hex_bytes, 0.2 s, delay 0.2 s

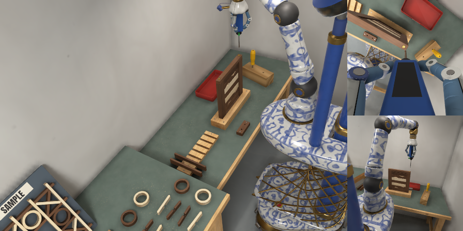R 195 909 1534, 1 100 1, 57 -1 82, 40, tips 0 -28 146, 27 16 146, -21 12 146. Base. Camera 1395, -11 69 72, 99 15 0

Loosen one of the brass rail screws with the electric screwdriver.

8007E5842800800800D31800800800800800800800800800800800800
